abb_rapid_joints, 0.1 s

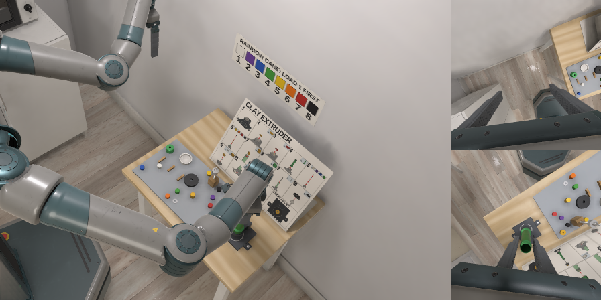R joints 70 49 -81 75 -101 81 53, 678 -424 161, 0 0 -100, 46 89 0, 37. L joints 66 -23 51 87 -64 -116 -50, 675 308 310, 0 0 -100, 0 -100 0, 128. Torso joints 807. Base. Camera 146 -857 1434, 39 44 -81, 85 -51 13
T_ROB_R: MoveAbsJ [70.1,48.6,-80.7,74.9,-101.5,81.0,53.3], vmax, fine, tool0;
T_ROB_R: g_MoveTo 37.4;
T_ROB_L: MoveAbsJ [66.3,-23.5,50.9,86.8,-64.0,-115.5,-49.7], vmax, fine, tool0;
T_ROB_L: g_MoveTo 128.0;
Set_torso [806.6];
Set_base [0.0,0.0,0.0];

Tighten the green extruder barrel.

T_ROB_R: MoveAbsJ [70.9,48.7,-82.2,75.0,-100.7,80.3,17.5], vmax, fine, tool0;
